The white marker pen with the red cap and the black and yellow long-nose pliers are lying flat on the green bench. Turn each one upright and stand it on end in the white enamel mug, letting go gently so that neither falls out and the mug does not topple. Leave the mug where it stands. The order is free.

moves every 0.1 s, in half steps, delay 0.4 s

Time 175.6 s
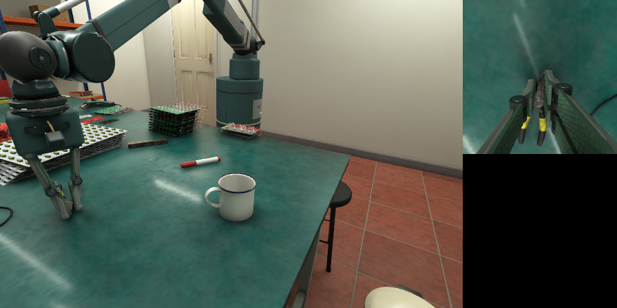C523 R408583362501600499426500433014e465445498

R570418501487480473500
R577426501488480472500
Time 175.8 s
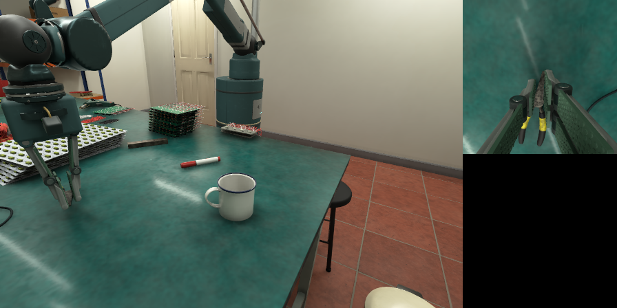C523 R410574362507600497429503429014e464439501

R585434503487482470500
R590440503487482470500
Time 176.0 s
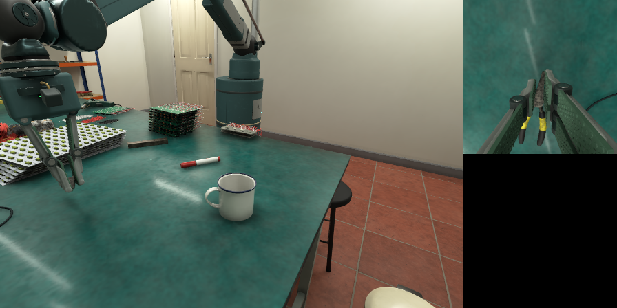C523 R416565362517598492435505424014e464431505

R593446504488482472500
R596452502489482474500
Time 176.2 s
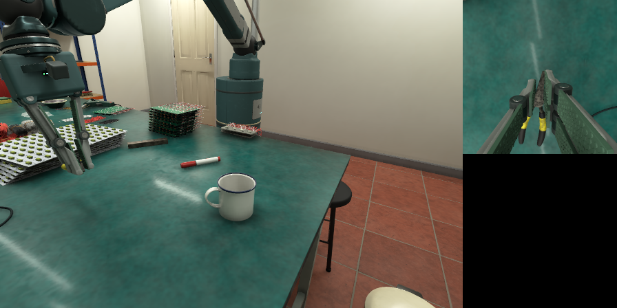C523 R423556362526596489441507419014e465426508

R600456504488480472500
R601462503488480472500
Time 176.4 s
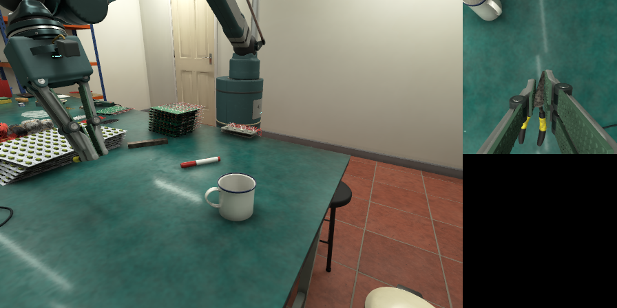C523 R433549363536592486447508415014e467421510

R603466505488482472500
R604470504488482472500
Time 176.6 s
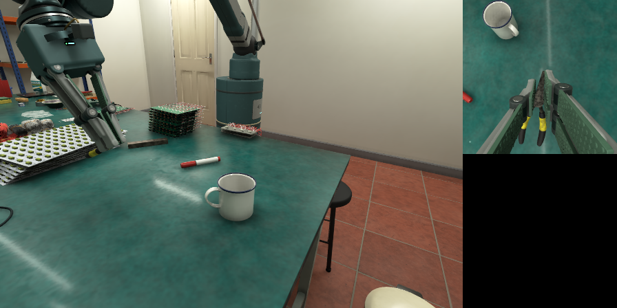C523 R443543363546588485454509412014e469418511

R604474504487480470500
R606480503489478469500
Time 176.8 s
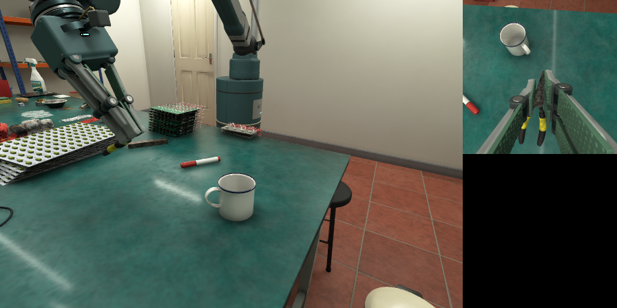C523 R454539363554582484461508408014e471416512

R600484504489478469500
R595490505486478469500
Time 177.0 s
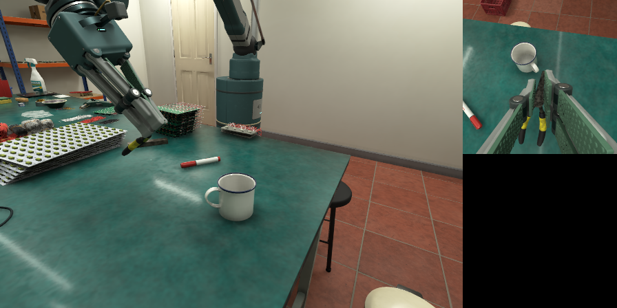C523 R465535364563576484468507406014e473415512

R588494504486480469500
R578498503487480470500
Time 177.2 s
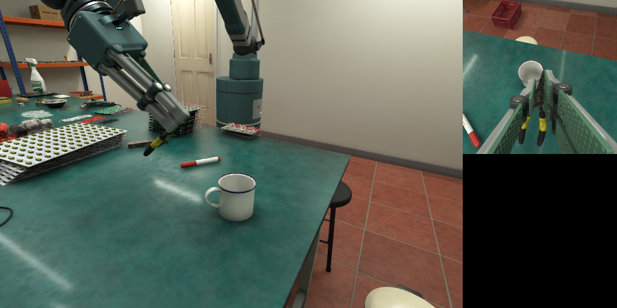C523 R477532364571569485475505403014e475415510

R564504502487478470500
R554510501486478469500
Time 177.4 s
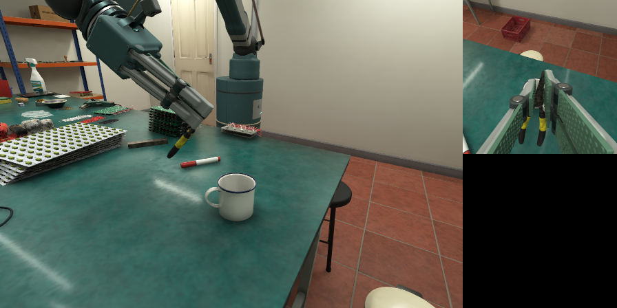C523 R488531365579560488484503401014e476418508

R538516501486478469500
R524518502488480472500
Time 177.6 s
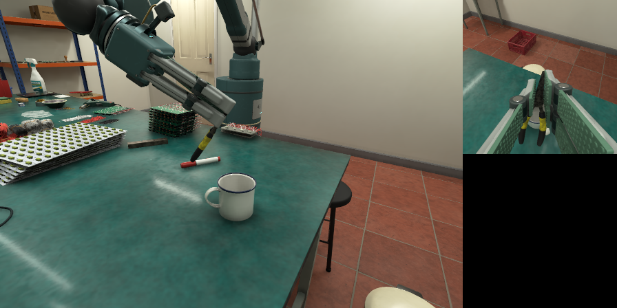C523 R497530365586551491491499400014e478422505

R510514501493488483500
hold
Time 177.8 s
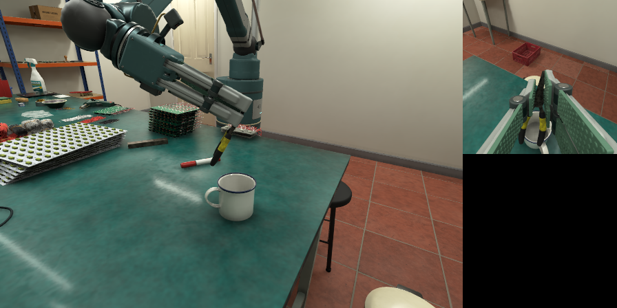C523 R503531365591541496498494400014e478428501

hold
R500500500500500500500
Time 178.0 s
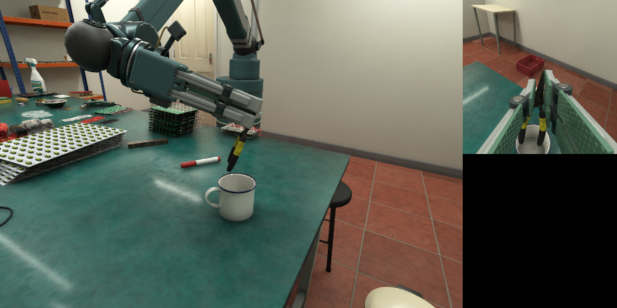C523 R507533366595531501505488401014e477437497

hold
R500506500
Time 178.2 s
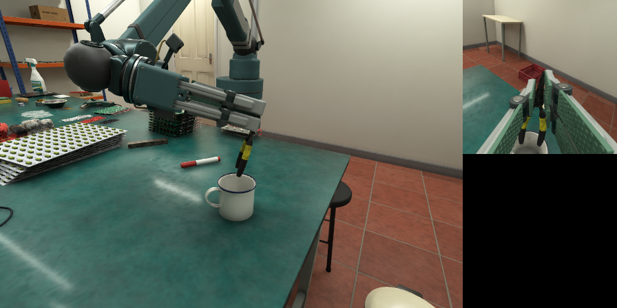C523 R508534366596526504508486401014e477440496

R502530499
R502556499
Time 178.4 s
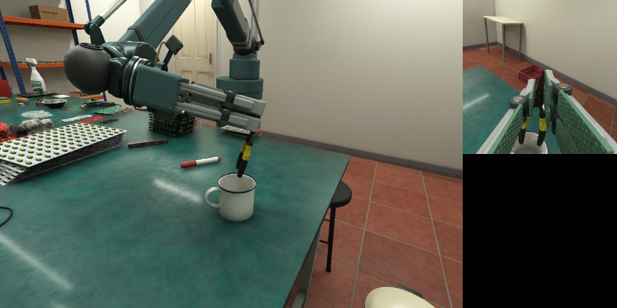C523 R508534366596526504508486401014e477440496

R503568501499500498500
R503568501
